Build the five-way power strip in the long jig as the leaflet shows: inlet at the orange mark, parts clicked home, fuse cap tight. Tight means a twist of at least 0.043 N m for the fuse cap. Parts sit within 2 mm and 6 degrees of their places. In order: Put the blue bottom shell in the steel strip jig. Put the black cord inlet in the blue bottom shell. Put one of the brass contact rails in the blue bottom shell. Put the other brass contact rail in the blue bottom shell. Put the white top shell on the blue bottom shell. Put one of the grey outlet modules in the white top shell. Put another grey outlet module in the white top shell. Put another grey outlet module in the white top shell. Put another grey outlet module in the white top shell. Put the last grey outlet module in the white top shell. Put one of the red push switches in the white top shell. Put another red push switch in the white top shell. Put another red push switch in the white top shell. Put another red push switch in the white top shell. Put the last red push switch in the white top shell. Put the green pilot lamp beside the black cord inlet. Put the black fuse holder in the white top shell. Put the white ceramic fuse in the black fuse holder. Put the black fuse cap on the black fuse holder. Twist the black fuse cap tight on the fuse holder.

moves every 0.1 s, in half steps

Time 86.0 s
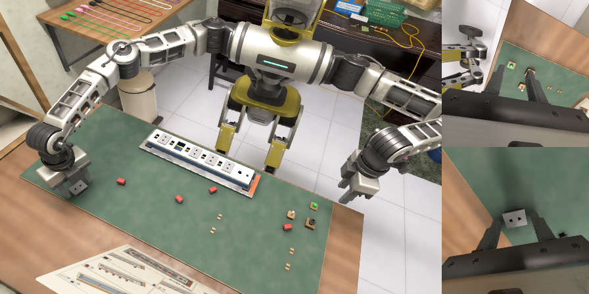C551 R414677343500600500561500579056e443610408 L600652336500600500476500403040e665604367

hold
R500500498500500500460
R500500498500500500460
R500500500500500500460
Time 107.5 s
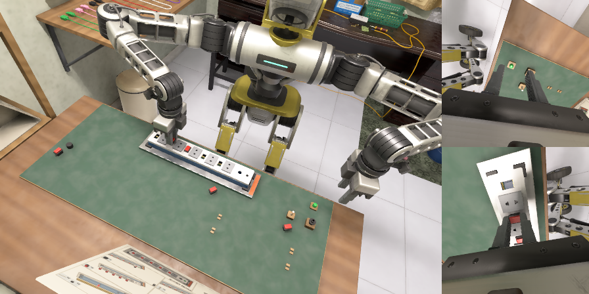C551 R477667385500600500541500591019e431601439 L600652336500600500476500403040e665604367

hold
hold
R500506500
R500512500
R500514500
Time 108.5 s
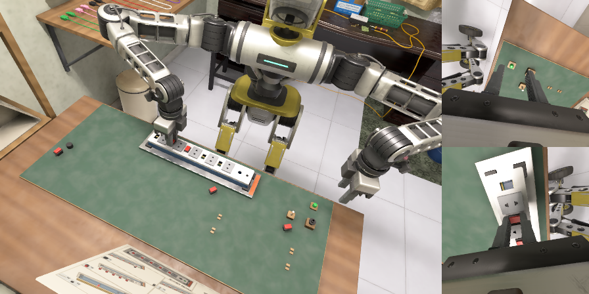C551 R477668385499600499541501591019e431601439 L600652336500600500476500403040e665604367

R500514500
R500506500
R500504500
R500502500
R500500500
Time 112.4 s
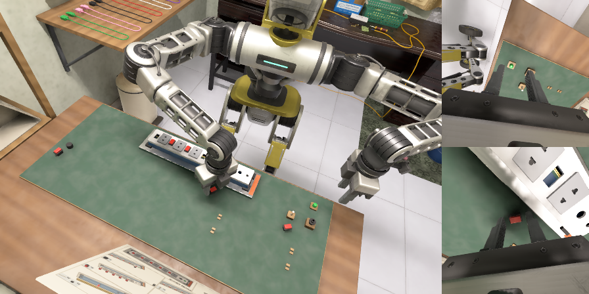C551 R513676347500600500585500553038e460601392 L600652336500600500476500403040e665604367

R500500500
R500500500500500500462
hold
hold
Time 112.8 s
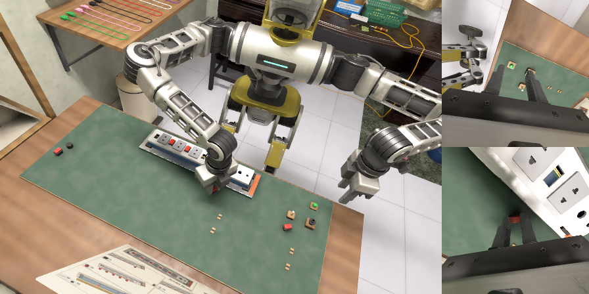C551 R513676347500600500585500553019e460601392 L600652336500600500476500403040e665604367

hold
R500494502
R500472504500494500500
R497450508500486500500
R490442523500474500500
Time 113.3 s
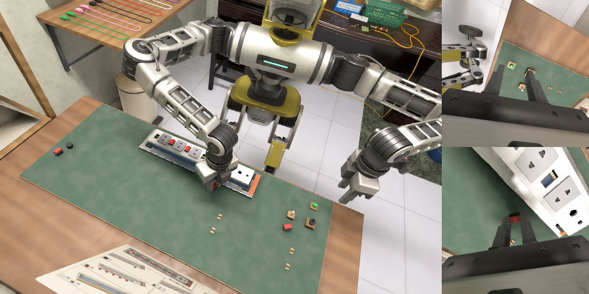C551 R512672348500600500583500556019e459598393 L600652336500600500476500403040e665604367

R484448545500466500500
R478462560502462500500
R478476568502462500500
R477488572502462500500
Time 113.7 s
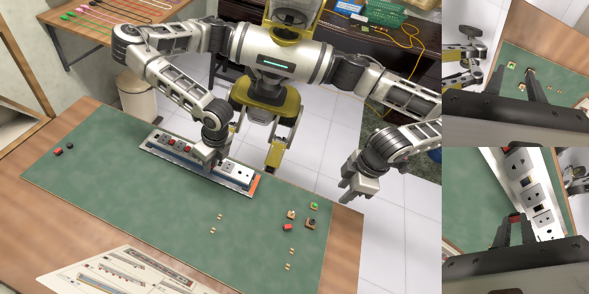C551 R508662360500600500563500578019e451594402 L600652336500600500476500403040e665604367

R476498570502462500500e462494547
R481512555502468500500
R489522537500476500500
R494518520500488500500
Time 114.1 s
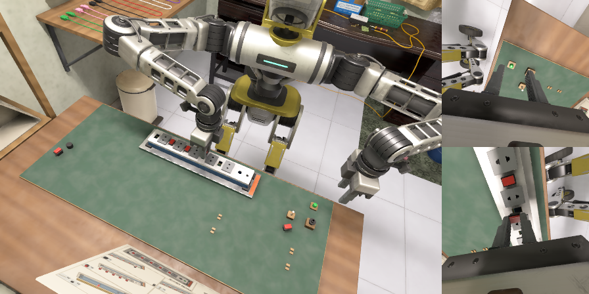C551 R504664372500600500542500591019e444595410 L600652336500600500476500403040e665604367

hold
R500502500502500498500
R500500500
R500500500500500500500
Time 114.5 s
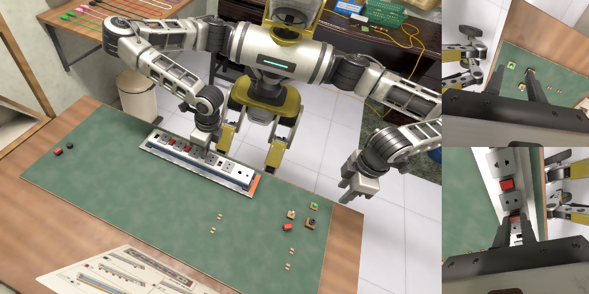C551 R504664373501600501541499591019e444595410 L600652336500600500476500403040e665604367

hold
R500504500
R500506498
R500510498
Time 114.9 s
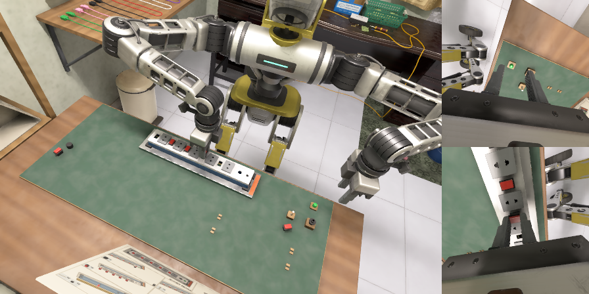C551 R504665373500600500541500591019e444595410 L600652336500600500476500403040e665604367

R500512500
hold
hold
hold
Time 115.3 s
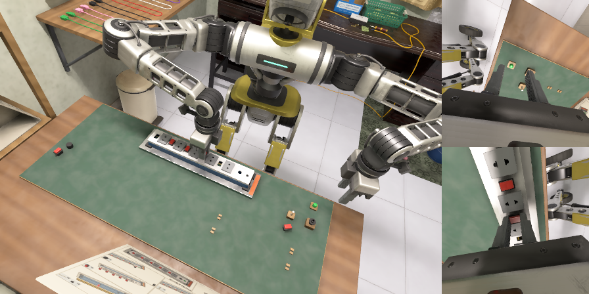C551 R504667373500600500541500591019e444596410 L600652336500600500476500403040e665604367

hold
R500506500
R500512500
R500514500
R500514500
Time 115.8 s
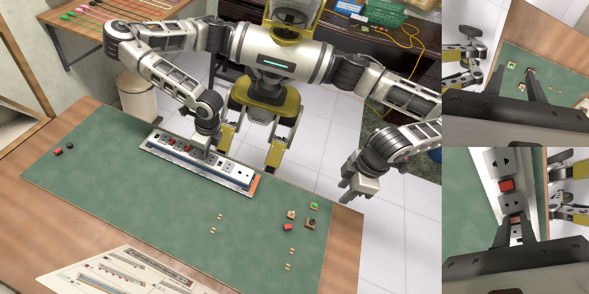C551 R504668373500600500541500591019e444597409 L600652336500600500476500403040e665604367

R500518500
R500522500
hold
hold
R500512500
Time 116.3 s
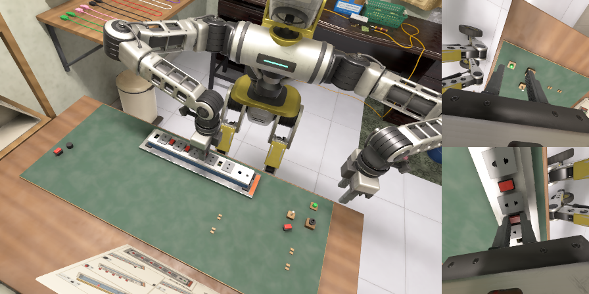C551 R504668373500600500541500591019e444597409 L600652336500600500476500403040e665604367

R500506500
R500504500
R500502500
R500500500
R500498500
R500496500
R500494500
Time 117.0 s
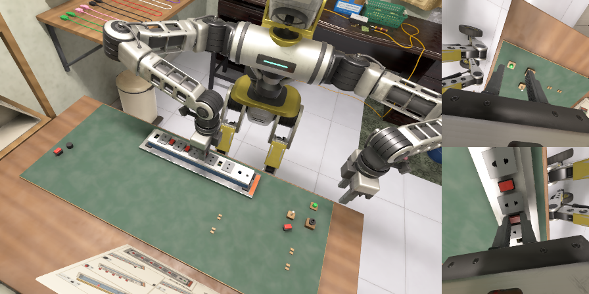C551 R504668373500600500541500591019e444597409 L600652336500600500476500403040e665604367

hold
hold
hold
R500502500
R500506500500500500513
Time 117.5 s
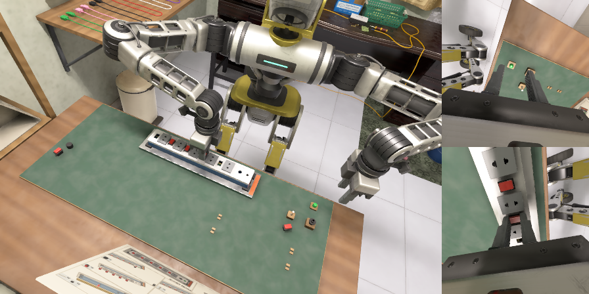C551 R504668373500600500541500591019e444597410 L600652336500600500476500403040e665604367

hold
hold
hold
R498498500
R492482499
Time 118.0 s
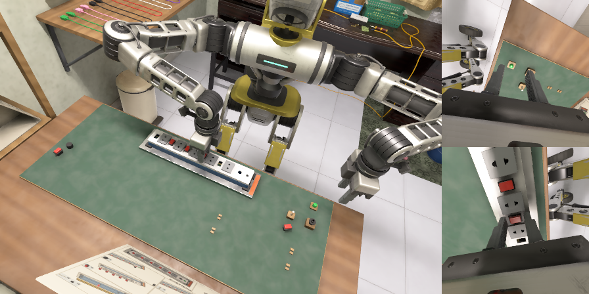C551 R504668373500600500541500591032e444597410 L600652336500600500476500403040e665604367

R478466500
R446474501500502500500
R413492502e464500567
R398500501500502500500
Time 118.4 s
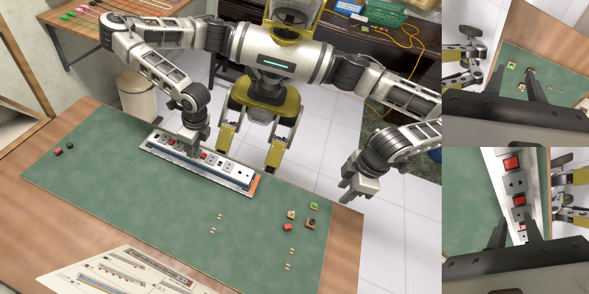C551 R492664373500600500542500591032e438596419 L600652336500600500476500403040e665604367

R398500501500502500500
R398500501500504502500
R398500501
R398500501500502500500
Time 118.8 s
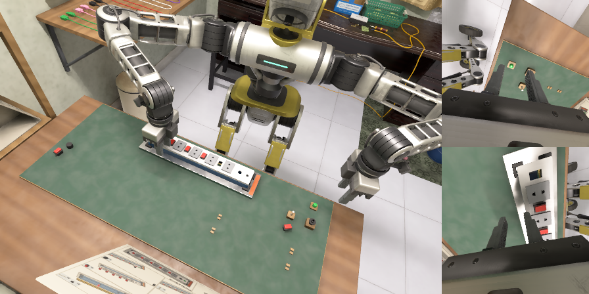C551 R472663373500600500544500590032e432600434 L600652336500600500476500403040e665604367

R398502501500502500495
R398500501
R398500501500502502500e495504532
R398500501500504502500e498498522
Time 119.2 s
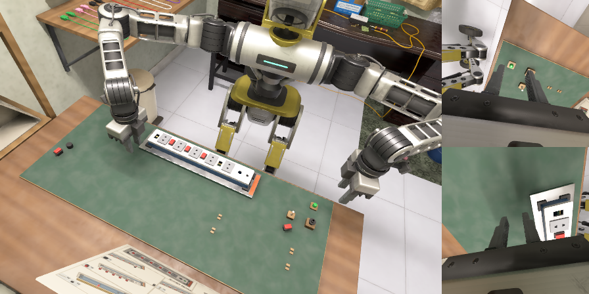C551 R450664373501600500545500590027e431602444 L600652336500600500476500403040e665604367

R398500501
R400500501500502500500
R400500501502502500500
R398500501500504502500
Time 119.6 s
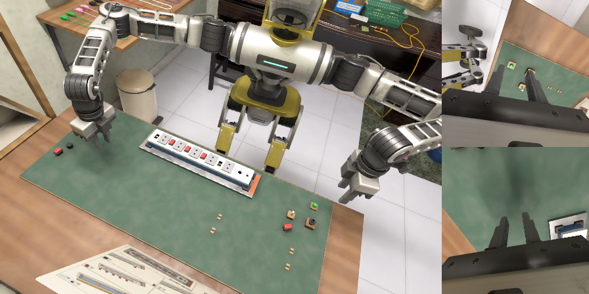C551 R424664374501600500547499588027e430603445 L600652336500600500476500403040e665604367

R398500499
R398500499500502502500
R400502499
R408514500500502500500
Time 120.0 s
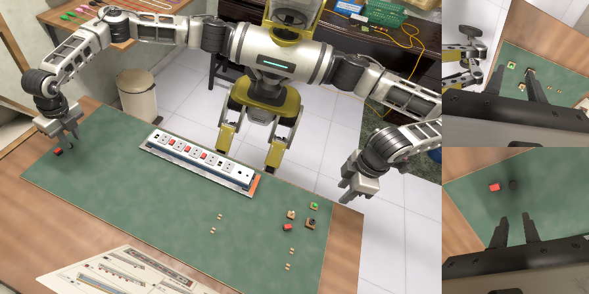C551 R402664374500600500548500588027e431603440 L600652336500600500476500403040e665604367

R418524499
R444534497500502502500
R472536497
R490524497
